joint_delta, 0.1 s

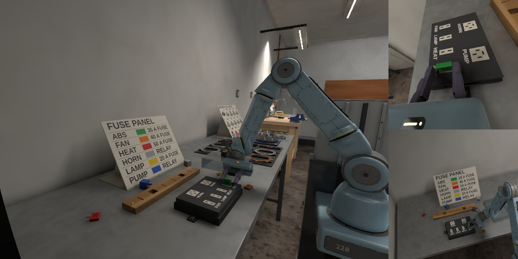R joints 99 35 14 127 63 69 2, 249 -402 51, 91 -2 -40, -2 -100 0, 36. Torso joints 458. Base. Camera 842 -182 323, -85 -49 -16, -50 86 2

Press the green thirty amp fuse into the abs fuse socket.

R499500500500499499500504 B500500500
